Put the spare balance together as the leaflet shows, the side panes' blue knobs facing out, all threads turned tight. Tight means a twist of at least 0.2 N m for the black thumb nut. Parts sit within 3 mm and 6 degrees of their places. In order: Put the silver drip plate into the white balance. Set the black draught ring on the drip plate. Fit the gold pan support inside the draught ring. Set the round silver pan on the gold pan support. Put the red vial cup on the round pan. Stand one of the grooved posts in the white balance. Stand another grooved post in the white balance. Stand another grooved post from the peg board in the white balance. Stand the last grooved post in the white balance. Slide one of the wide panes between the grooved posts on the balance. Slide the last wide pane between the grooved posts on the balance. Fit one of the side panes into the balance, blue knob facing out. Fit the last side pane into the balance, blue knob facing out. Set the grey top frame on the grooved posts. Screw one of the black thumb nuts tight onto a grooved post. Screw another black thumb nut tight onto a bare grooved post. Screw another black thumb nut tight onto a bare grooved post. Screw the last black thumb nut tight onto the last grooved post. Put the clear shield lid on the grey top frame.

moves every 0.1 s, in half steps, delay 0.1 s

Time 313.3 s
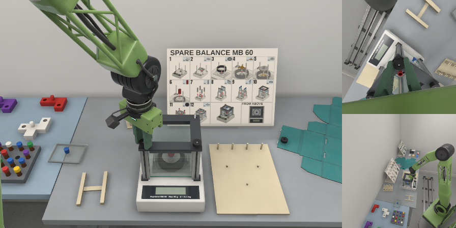C540 R480656399500600500434500575024e439504337

R498500500500582502500
R498500500500582500500
R498500500500582500500
R498500500500584500500
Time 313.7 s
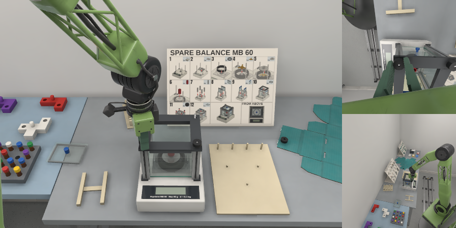C540 R480656399500600500481500598024e439504337

R498500500500584500500
R498500500500582500500
R498500500500582500500
R498500500500582500500
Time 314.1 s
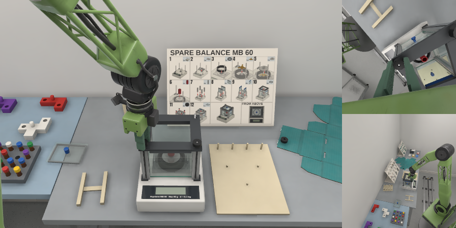C540 R480656399500600500548500588024e439504337

R498500500500582500500
R498500500500582500500
R498500502500582500500
R498500502500582500500
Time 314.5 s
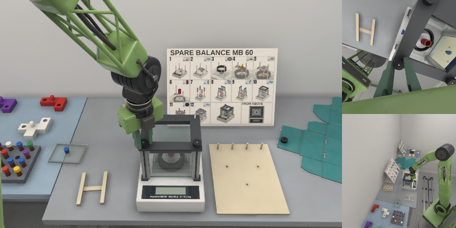C540 R480656399500600500586500551024e439504337

R498500502500584500500
R498500502500584500500
R498500502500580500500
R500500502500554500500
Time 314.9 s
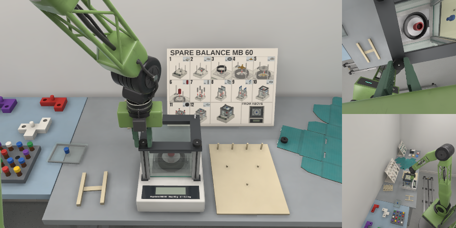C540 R480656399500600500600500492024e439505337

R500500502500522500500
hold
hold
R500500502500484500510
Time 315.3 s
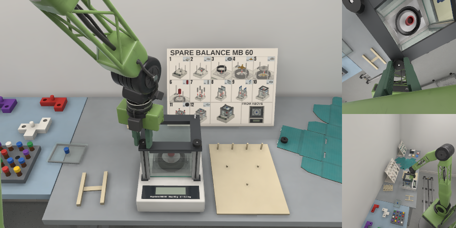C540 R480656399500600500595500469024e439505337

R500500502500466500509
R500500500500444500500
R500500498500428500500
R500500500500420500500
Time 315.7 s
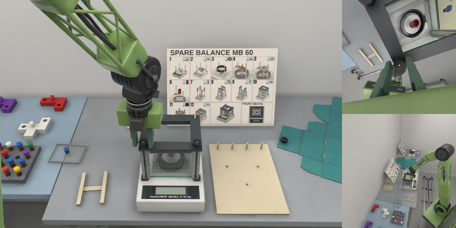C540 R480656399500600500600500491033e439505337

R500500500500418500500
R500500500500418500500
R500500500502418500500
R500500500500420500500
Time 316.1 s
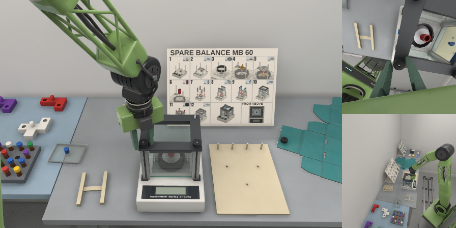C540 R480656399500600500587500549033e439505337

R500500500500420500500
R500500500500418500500
R500500500500418500500
R500498500500418500500
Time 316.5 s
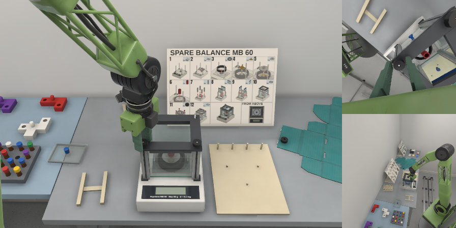C540 R480656399500600500537500593033e439504337

R500500500500418500500
R500500500500420500500
R500500500500420500500
R500500500500418500500
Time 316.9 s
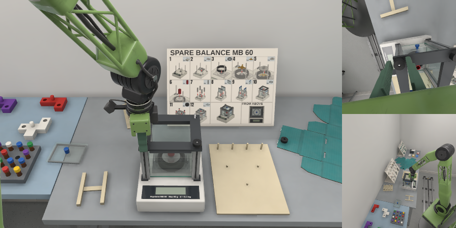C540 R480656399500600500486500599033e439504337

R500500500500418500500
R500500500500418500500
R500500500500418500500
R500500500500418500500
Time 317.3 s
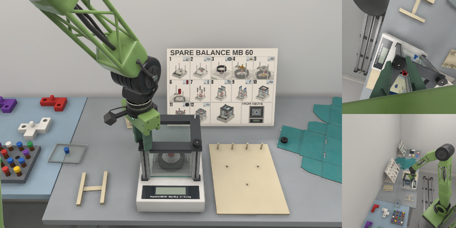C540 R480656399500600500432500573033e439504337

R500500500500420500500
R500500500500420500500
R500500500500418500500
R500500500500418500500
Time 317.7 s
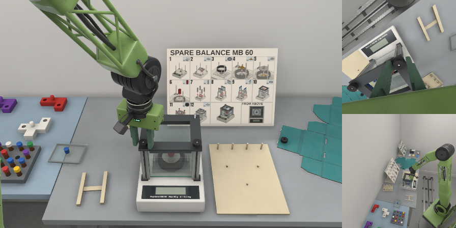C540 R480656399500600500401500514033e439504337

R500498500500418500500
R500498500500418500500
R500500500500418500500
R500500500500424500500
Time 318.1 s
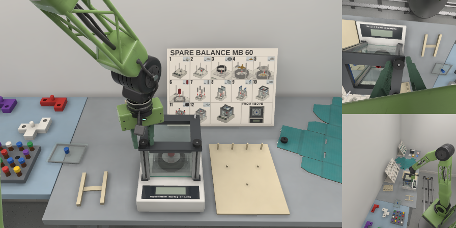C540 R480656399500600500407500462033e439504337

R500500500500452500500
hold
hold
R500500500500500500480
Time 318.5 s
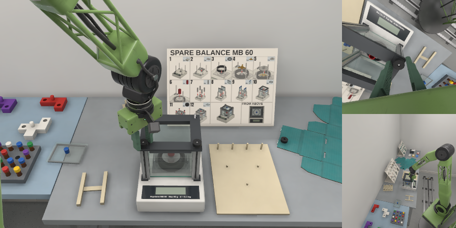C540 R480656399499600500427500431033e439504337

hold
hold
hold
hold
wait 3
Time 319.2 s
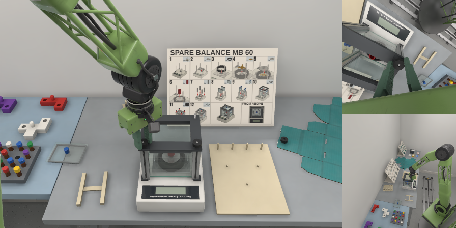C540 R480656399500600500427500431025e439504337

R498500500500506500500
R498500500500536500500
R498500500500566500500
R500500500500580500500
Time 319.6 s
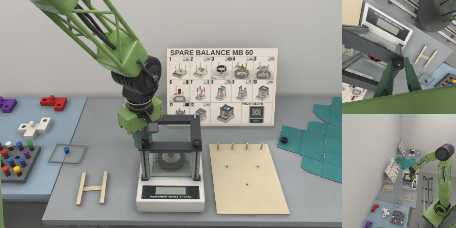C540 R480656399500600500420500439024e439504337

R500500500500584500500
R498500500500584500500
R498500500500584500500
R498500500500584500500
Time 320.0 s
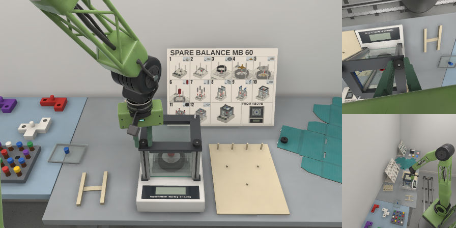C540 R480656399500600500400500495024e439504337

R498500500500584500500
R498500500500584500500
R498500500500584500500
R498500500500584500500
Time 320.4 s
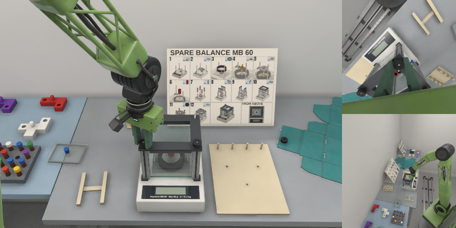C540 R480656399500600500420500561024e439504336

R498500500500582500500
R498500500500582500500
R498500500500584500500
R498500500500584500500
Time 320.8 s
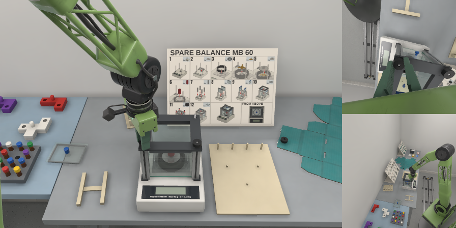C540 R480656399500600500470500595024e439504336

R498502500500584502500
R498502500500584502500
R498502500500578502500
R498500500500566500500
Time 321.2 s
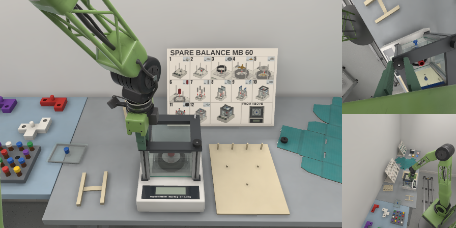C540 R480656399500600500523500597024e439504337

R498500500500558500500
R498500500500558502500
R498500500500558502500
R498500500500558500500
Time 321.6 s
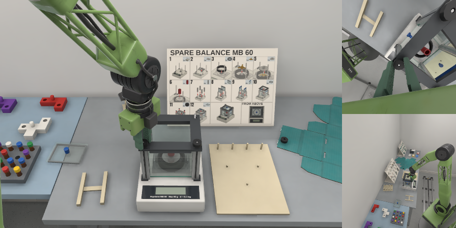C540 R480656399500600500564500577024e439504337

R498500500500544500500
R498500500500522500500
R498500500500508502500
hold
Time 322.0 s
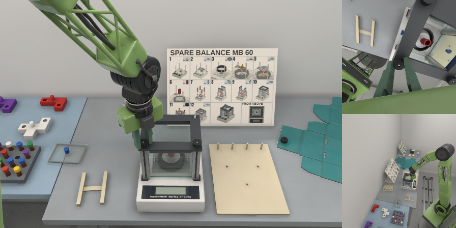C540 R480656399500600500584500555024e439504337

hold
R500500498500502500511
hold
hold
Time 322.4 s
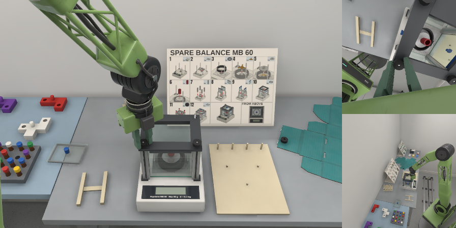C540 R480656399500600500584500554027e439504336

hold
hold
hold
R500488502
R500472502500496500500
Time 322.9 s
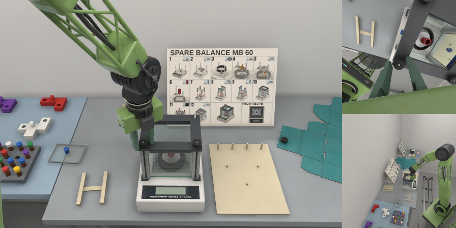C540 R480655399500600500585500553035e439504336

R504446501500482500500
R516430504500466500500
R542440516500450500500
R569466528498442500500
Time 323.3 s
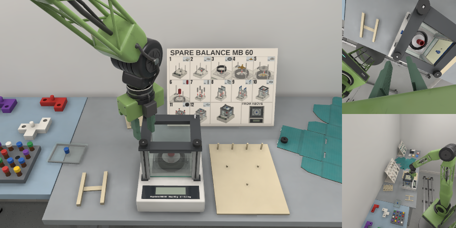C540 R482644400500600501574500567035e435502330

R590498537498442500500
R598518538500446500500
R601530541500448500500
R601530541500450500500
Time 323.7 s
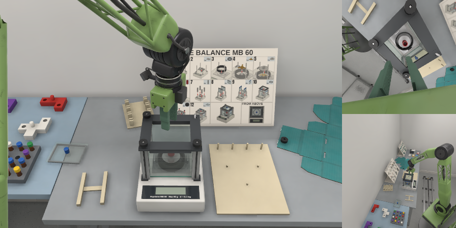C540 R501644408500600500540500592035e445505337

R600530538500450500500
R600530538500450500500
R600530538500450498500
R600528538502450498500
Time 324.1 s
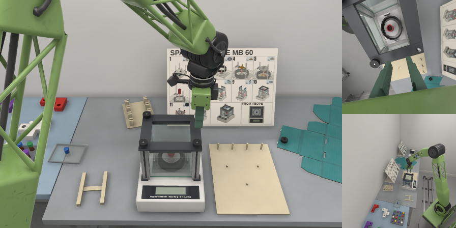C540 R525651417499600499499501600035e464516351

R599530540502450500500
R600530538500450500500
R599530540500448498500
R600528538500448498500
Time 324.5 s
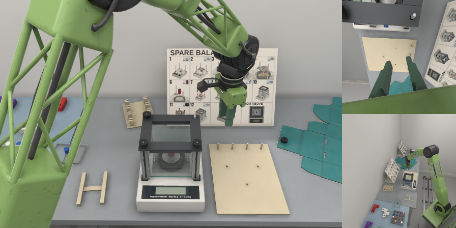C540 R544657425499600499467500594035e476523359

R602530539500450498500
R599530540500450498500
R599528540502450498500
R600528538502450500500
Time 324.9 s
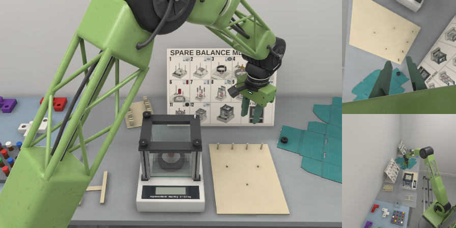C540 R565663434500600499434500576035e491536367

R600530538500450500500
R597532540500450498500
R598536538500448498500
R594544536500446500500
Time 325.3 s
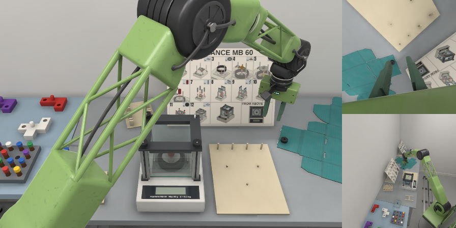C540 R589670443500600499409500542035e510555377

R582562534502442500500
R565578525502440498500
R544586516500444498500
R525586510500452498500
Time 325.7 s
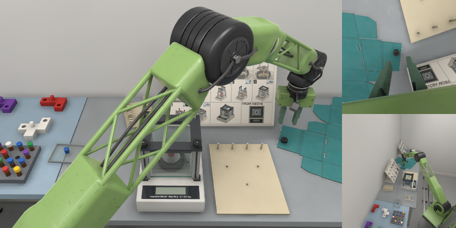C540 R602683448499600499400500505035e520569382

R510564503502466498500
R502540500502480500500
R498516500500492500500
hold
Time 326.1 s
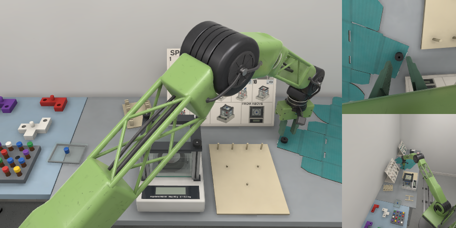C540 R604695449500600500401500483035e525578385

R500500500
hold
hold
hold
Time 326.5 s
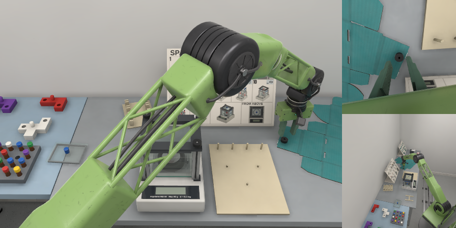C540 R604695449500600500401500483035e525578385

R500508500
R500518500500498500500
R500532500
R498542500500498500500
R498540500
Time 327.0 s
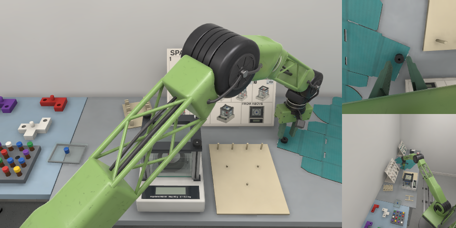C540 R604700449500600500402500482035e526581387

R500526500
hold
hold
R500500500500500500481
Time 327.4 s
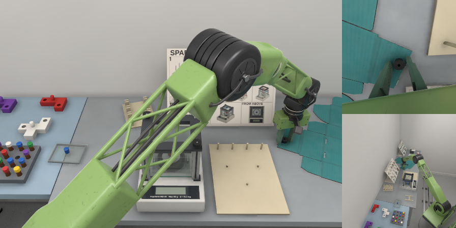C540 R604705449500600500402500482035e527582387

hold
hold
hold
hold
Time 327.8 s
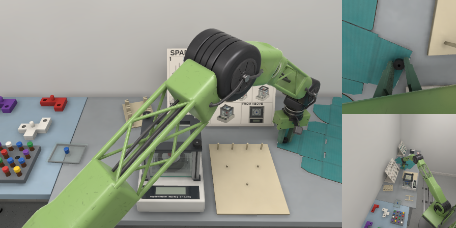C540 R604705449500600500402500482025e527583387

hold
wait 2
R500488500
R496476499500498500500
R479460495500482500500
